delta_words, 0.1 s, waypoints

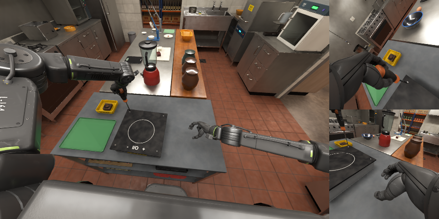R 153 550 273, -52 85 -5, -11 -1 99, 44, tips 13 11 105, 20 68 105, 6 68 105, -8 34 55, -18 33 50. L -250 456 479, 2 100 -1, 89 -2 -45, 25, tips 14 -19 104, 20 -57 106, 4 -58 106, -9 -36 47, -18 -35 43. Base. Head 6 52. Camera 723, 0 78 62, 100 0 0

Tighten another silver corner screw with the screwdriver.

R right 1 tipaway 0 open 1t499500500i500500500r500500499l500500500 L up 8 away 1 ccw 25 tipleft 1 close 15t502480495i500509498m500509497r500500500l501501501 B500499500
